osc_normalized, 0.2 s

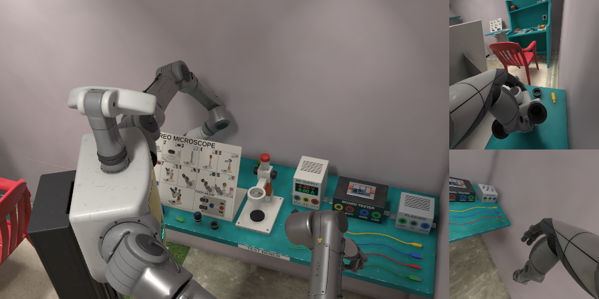R 585 -120 309, 0 0 -100, 100 0 0, 69, tips 12 8 134, 26 94 136, 7 94 135, -11 44 71. L 248 780 93, -6 36 -93, 99 12 -2, 64, tips 12 -11 134, 25 -91 136, 6 -91 136, -11 -45 62. Base. Camera 234 -858 1362, 7 78 -62, 99 -14 -7

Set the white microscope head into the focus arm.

[0.001, 0.004, 0.000, 0.000, 0.000, 0.000, -0.34, 0.000, 0.000, 0.000, 0.000, 0.000, 0.000, 0.000, 0.000, 0.000, 0.000, 0.000, 0.000, 0.017, -0.037, 0.161, -0.004, 0.004, -0.064, 0.06, 0.000, 0.000, 0.000, 0.000, 0.000, 0.000, 0.000, 0.000, 0.000, 0.000, -0.003, -0.006, 0.000, 0.000, 0.000]
